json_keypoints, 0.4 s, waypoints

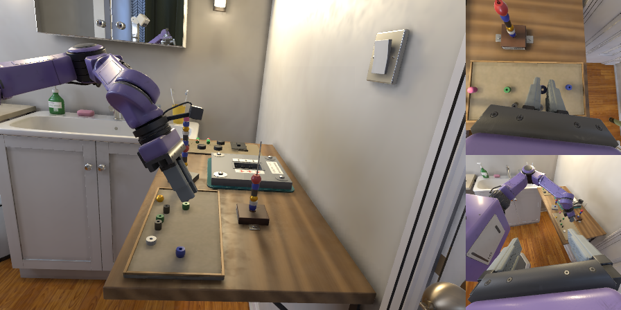R 365 -85 1278, -6 86 -50, 95 21 25, 94. L 581 334 958, 50 12 -86, 23 -97 0, 16. Camera 820 -150 1216, -29 91 -31, 94 33 9
{"right": {"points": [372.5, -188.3, 1338.1, 311.4, -96.9, 1263.5, 419.1, -72.8, 1291.8]}, "left": {"points": [520.7, 319.9, 1061.1, 585.2, 317.1, 958.4, 576.9, 351.6, 958.4]}}

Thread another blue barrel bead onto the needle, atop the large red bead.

{"right": {"points": [372.8, -188.3, 1338.0, 311.7, -96.8, 1263.4, 419.5, -72.8, 1291.7]}, "left": {"points": [567.0, 369.8, 1143.6, 631.0, 373.3, 1041.0, 622.2, 402.7, 1041.1]}}
